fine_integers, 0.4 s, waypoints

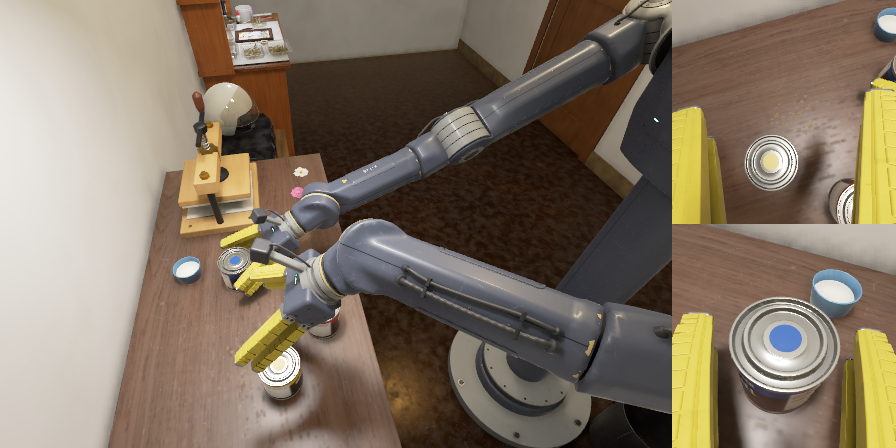R 967 -39 44, 86 27 -43, 29 -96 0, 101. L 897 169 176, 74 -11 -67, -14 -99 0, 110. Camera 804 465 684, -9 -68 -72, -99 14 -1
96717,-3917,4387,-24986,-3766,-15826,10055,89722,16899,17645,28079,-1929,12531,11020

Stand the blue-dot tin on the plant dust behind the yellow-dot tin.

96723,-3796,4428,-24997,-3762,-15825,6065,89734,16934,17601,28079,-1925,12529,11020
